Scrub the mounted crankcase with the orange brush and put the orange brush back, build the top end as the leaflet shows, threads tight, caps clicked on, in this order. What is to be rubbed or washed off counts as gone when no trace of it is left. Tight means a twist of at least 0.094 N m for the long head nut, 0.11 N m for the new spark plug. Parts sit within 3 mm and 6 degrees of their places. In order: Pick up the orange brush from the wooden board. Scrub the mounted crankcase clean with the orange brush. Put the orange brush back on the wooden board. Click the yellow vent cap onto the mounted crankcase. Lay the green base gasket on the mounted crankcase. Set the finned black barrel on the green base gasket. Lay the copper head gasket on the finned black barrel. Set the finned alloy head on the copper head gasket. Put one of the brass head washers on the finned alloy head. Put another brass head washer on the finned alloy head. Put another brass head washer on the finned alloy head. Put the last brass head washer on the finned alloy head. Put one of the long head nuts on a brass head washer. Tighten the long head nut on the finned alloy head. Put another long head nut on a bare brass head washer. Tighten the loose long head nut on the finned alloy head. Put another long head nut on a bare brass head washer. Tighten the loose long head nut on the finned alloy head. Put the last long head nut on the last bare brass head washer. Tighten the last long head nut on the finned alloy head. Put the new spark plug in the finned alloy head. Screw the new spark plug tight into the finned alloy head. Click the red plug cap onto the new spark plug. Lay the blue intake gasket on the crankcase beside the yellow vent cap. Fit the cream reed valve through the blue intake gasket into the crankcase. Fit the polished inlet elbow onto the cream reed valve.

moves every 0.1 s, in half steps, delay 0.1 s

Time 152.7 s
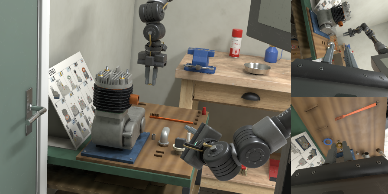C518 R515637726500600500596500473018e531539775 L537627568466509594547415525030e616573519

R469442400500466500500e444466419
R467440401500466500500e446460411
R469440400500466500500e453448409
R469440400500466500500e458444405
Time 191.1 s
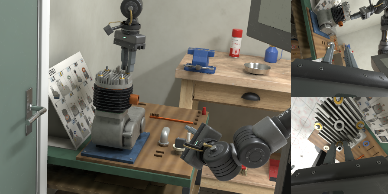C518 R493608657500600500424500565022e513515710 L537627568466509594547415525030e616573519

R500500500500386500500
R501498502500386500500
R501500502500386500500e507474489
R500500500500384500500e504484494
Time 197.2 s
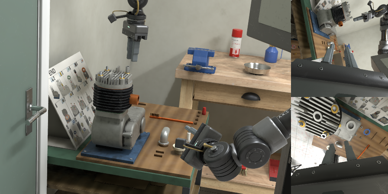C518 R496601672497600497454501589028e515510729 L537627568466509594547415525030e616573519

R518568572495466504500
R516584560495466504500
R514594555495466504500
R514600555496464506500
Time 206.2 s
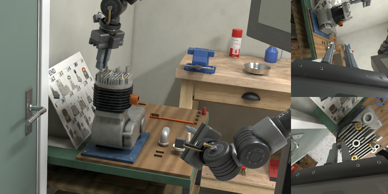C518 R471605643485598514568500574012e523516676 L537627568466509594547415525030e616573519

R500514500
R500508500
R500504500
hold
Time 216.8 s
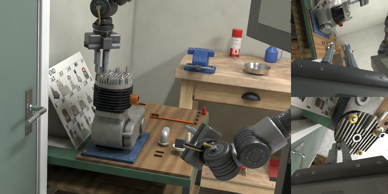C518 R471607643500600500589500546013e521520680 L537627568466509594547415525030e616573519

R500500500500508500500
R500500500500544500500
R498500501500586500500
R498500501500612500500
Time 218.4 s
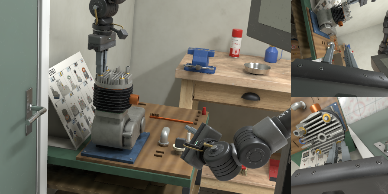C518 R471607643500600500443500418012e521526678 L537627568466509594547415525030e616573519

R498500501500618500500e499498503
R498500501500618500500e501498502
R500500500500620500500e501500502
R500500500500620500500e501500502
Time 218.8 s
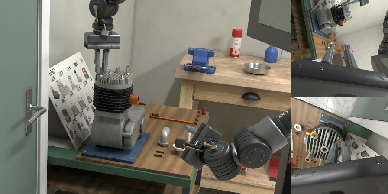C518 R471607643500600500402500482012e521526678 L537627568466509594547415525030e616573519

R500500500500620500500e501500502
R500500500500618500500e499498503
R500500500500618500500e503500501
R500500500500618500500e501498502
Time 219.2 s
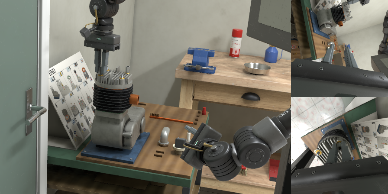C518 R471607643500600500418500558012e521526678 L537627568466509594547415525030e616573519

R500500500500620500500e500500500
R500500500500620500500e502500499
R500500500500620500500
R498500501500618500500e507516485
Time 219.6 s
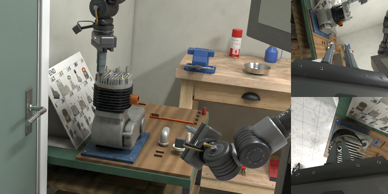C518 R471607643500600500475500597012e521526678 L537627568466509594547415525030e616573519

R498500501500610500500
R500500500500574500500
R500500500500534500500
hold
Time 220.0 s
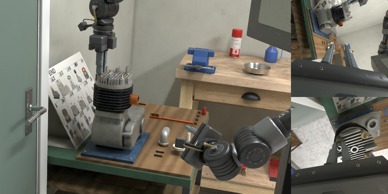C518 R471607643500600500535500594012e523529675 L537627568466509594547415525030e616573519

hold
R500500500500500500510
hold
hold
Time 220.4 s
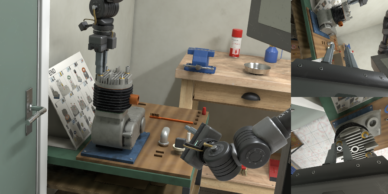C518 R471608643500600500537500593022e523529675 L537627568466509594547415525030e616573519

R500500500
R500500500500492500500
R500500500500454500500
R498500501500412500500
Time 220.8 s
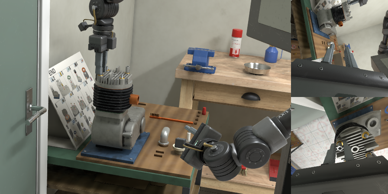C518 R471608643500600500528500596022e523529675 L537627568466509594547415525030e616573519

R501498502500386500500
R501500502500382500500
R501498502500380500500
R501500502499378498500
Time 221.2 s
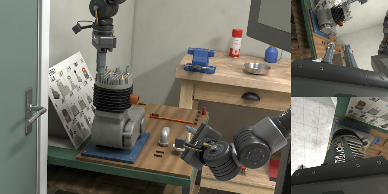C518 R471608643500600500461500592022e521525678 L537627568466509594547415525030e616573519

R500498500499380498500
R500500500500380500500e499494503
R502500499500382500500
R501500502500380500500e498502501
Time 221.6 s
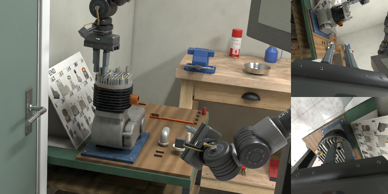C518 R471608643500600500404500527022e521522679 L537627568466509594547415525030e616573519

R501498502500380500500e500500500
R500500500500380500500e501502497
R500500500500380500500e498498501
R500498500500380500500e500498500
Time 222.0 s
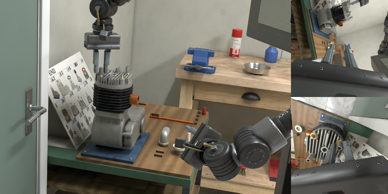C518 R471608643500600500409500458022e521522679 L537627568466509594547415525030e616573519

R500498500500380500500e498500501
R500500500500378500500e498500501
R500500500500380500500e498502501
R500500500500378500500e498502501
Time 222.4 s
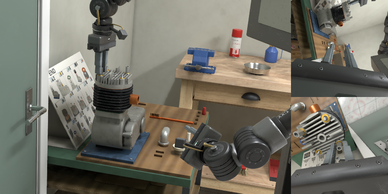C518 R471607643500600500477500403022e521522679 L537627568466509594547415525030e616573519

R500500500500380500500e502500499
R500500500500378500500e499496503
R500498500500378500500e497498503
R501498502500378500500e501500502
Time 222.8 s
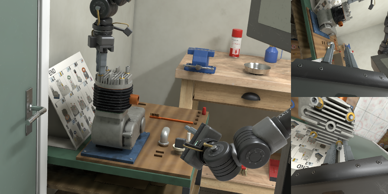C518 R471608643500600500546500411022e521522679 L537627568466509594547415525030e616573519

R501498502500380500500e499502503
R500500500500380500500
R500500500500380500500e499498503
R500500500500388500500e500502500
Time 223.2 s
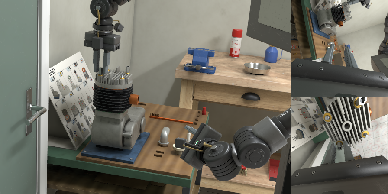C518 R471607643499600500596501472022e521521680 L537627568466509594547415525030e616573519

R500500500499424498500
hold
hold
R503500501500500500478
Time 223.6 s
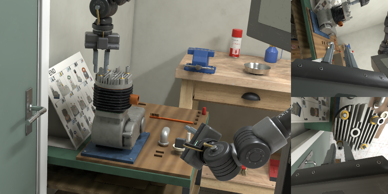C518 R470607643500600500599500515022e521521680 L537627568466509594547415525030e616573519

hold
R501500502
hold
R498500501500508500500
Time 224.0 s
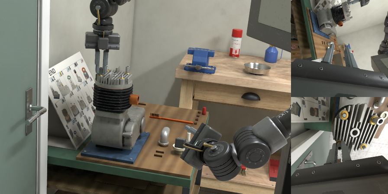C518 R471607643500600500599500515012e521521680 L537627568466509594547415525030e616573519

R498500501500546500500
R498500501501588502500
R498500501501614502500
R498500501500622500500e504520488
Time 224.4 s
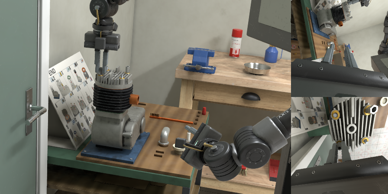C518 R471607643500600500595500469012e521524679 L537627568466509594547415525030e616573519

R500500500500622500500e502510493
R500500500500622500500e500504496
R500500500500622500500e501502497
R500500500500622500500e501502497
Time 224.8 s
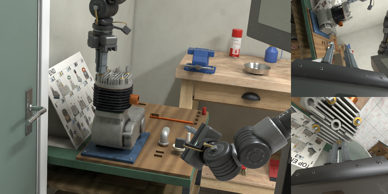C518 R471607643500600500542500409012e521526678 L537627568466509594547415525030e616573519

R500500500500622500500e500500500
R500500500500622500500e501498502
R500500500500622500500e501498502
R500500500500620500500e502502499
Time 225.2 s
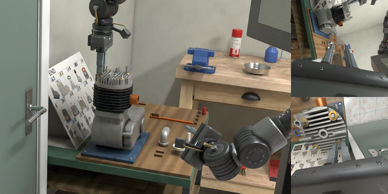C518 R471607643500600500463500407012e521526678 L537627568466509594547415525030e616573519

R500500500500622500500e499504498
R500500500500622500500e500502500
R500500500500624500500e502502499
R500500500500622500500e498500501
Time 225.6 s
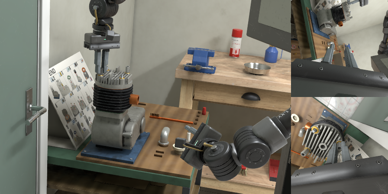C518 R471607644500600500407500464012e521526678 L537627568466509594547415525030e616573519

R500500500500622500500e499498503
R500500500500622500500e501498502
R499500498500622500500e502498499
R499500498500622500500e499500498
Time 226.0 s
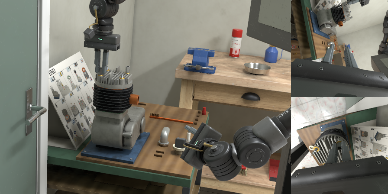C518 R471607643500600500410500543012e521526678 L537627568466509594547416525030e615573519

R499500498500622500500e502500499
R497500499500622500500e499500498
R497500499500622500500e499498498
R497500499500622500500
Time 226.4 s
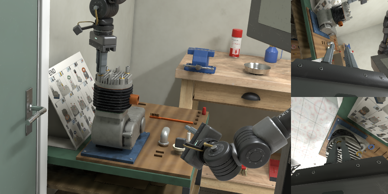C518 R471608643500600500469500595012e521526678 L537627568466509594547416525030e616573519

R497500499500624500500
R497500499500614500500e509522478
R498500501500578500500
hold
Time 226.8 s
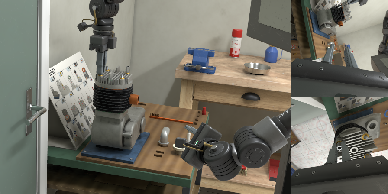C518 R471608643500600500540500592012e523529675 L537627568466509594547415525030e616573519

hold
hold
R498500501500500500510
hold
hold
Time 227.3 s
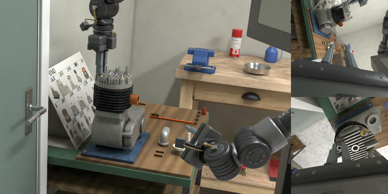C518 R471608643500600500543500590012e523530675 L537627568466509594547415525030e616573519

hold
R500500500500492500500
R502498499500454500500
R502498499500412500500
